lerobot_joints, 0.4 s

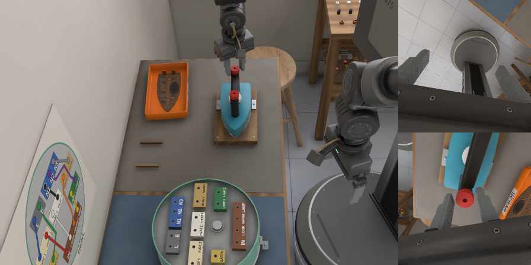R joints 106 48 -123 125 -66 -3 -116, 420 -327 923, 0 0 -100, 99 15 0, 37. L joints 140 19 -138 144 -39 10 -161, 347 201 1052, 0 0 -100, 0 -100 0, 110. Torso joints 761. Base. Camera 712 675 1930, -9 -62 -78, -96 27 -10
{"right_j1.pos": 105.6, "right_j2.pos": 48.4, "right_j3.pos": -123.2, "right_j4.pos": 124.8, "right_j5.pos": -66.3, "right_j6.pos": -3.4, "right_j7.pos": -116.1, "right_grip.pos": 34, "left_j1.pos": 139.9, "left_j2.pos": 18.9, "left_j3.pos": -138.1, "left_j4.pos": 143.8, "left_j5.pos": -38.6, "left_j6.pos": 10.0, "left_j7.pos": -161.1, "left_grip.pos": 100, "t1.pos": 760.5, "forward.pos": 0.0, "left.pos": 0.0, "turn_left.pos": 0.0}

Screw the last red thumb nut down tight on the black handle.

{"right_j1.pos": 106.4, "right_j2.pos": 47.9, "right_j3.pos": -124.6, "right_j4.pos": 124.6, "right_j5.pos": -65.2, "right_j6.pos": -3.2, "right_j7.pos": -165.5, "right_grip.pos": 14, "left_j1.pos": 139.8, "left_j2.pos": 18.9, "left_j3.pos": -138.0, "left_j4.pos": 143.8, "left_j5.pos": -38.6, "left_j6.pos": 10.0, "left_j7.pos": -161.0, "left_grip.pos": 100, "t1.pos": 760.8, "forward.pos": -0.2, "left.pos": 0.0, "turn_left.pos": 0.0}
